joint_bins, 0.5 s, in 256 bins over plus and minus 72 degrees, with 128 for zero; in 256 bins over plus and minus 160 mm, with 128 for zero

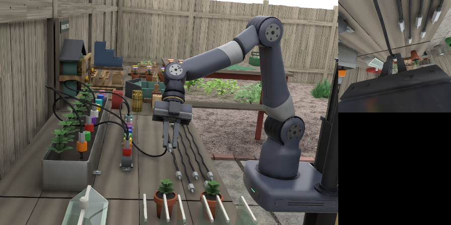R joints -15 27 84 44 60 84, 505 259 109, 8 64 -76, -100 1 -9, 15. Torso joints 388. Base. Camera 626 1259 472, -11 -96 -26, -99 9 7

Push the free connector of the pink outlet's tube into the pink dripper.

143 117 108 91 156 102 0 128 128 128 128
